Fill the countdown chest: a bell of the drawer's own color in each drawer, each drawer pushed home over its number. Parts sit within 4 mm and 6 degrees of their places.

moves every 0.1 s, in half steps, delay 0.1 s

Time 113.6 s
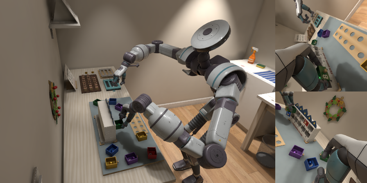C530 R469691595490599489434485426018t524532633i525585635m509555592e556641714 L484695481458590486532500405027t522474653i523411655m508444578e601690415

L489500496
L489500496
L489500496
L490500497
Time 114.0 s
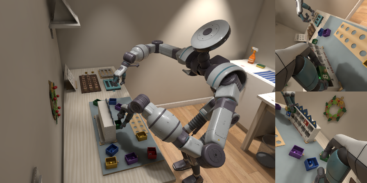C530 R469691595490599489434485426018t524532633i525585635m509555592e556641714 L481695481458590486532500405027t522474653i523411655m508444578e599690416

L490500497
L489500496t503481496i502518496
L489500496
L490500497
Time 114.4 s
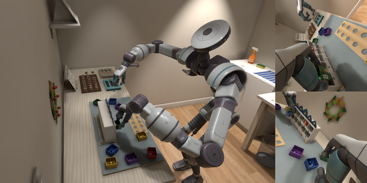C530 R469691595490599489434485426018t524532633i525585635m509555592e556641714 L479695480458590486532500405027t523474653i522411655m508444578e598690417

L494500498
hold
hold
L498500499t501486498i502514498
Lt500495499i500505499
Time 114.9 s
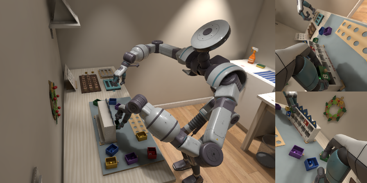C530 R469691595490599489434485426018t524532633i525585635m509555592e556641714 L478695480458590486532500405026t523474653i522411654m508444578e597690417

Lt500501500i500499500
hold
Lt500501500
Li500500499
L508500502t500503500i499498500
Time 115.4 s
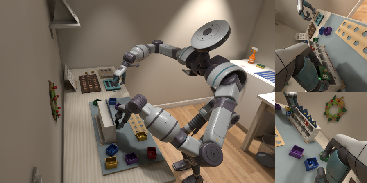C530 R469691595490599489434485426018t524532633i525585635m509555592e556641714 L478695480458590486532500405030t523476653i522408655m508444578e597690417

L519500506t500505500i500495500m500501504
L530500505500498500500t499506500i499494500m500502509
L537502503499496502500t499503500i500497500m500502509
L540502498499492504500m500501509
